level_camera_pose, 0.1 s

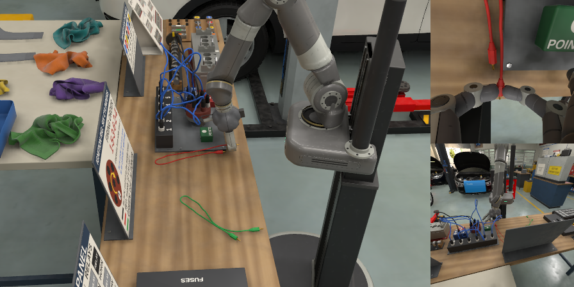R 99 1142 1539, 20 97 12, -9 -11 99, 4, tips 0 -17 159, 30 108 169, 0 10 161, -30 109 169. Base. Camera 1171, 2 60 80, 100 -3 0
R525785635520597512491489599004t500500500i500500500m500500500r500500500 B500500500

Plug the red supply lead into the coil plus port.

R526783638519598511491491599000t500509495i500492505m500487492r500493504
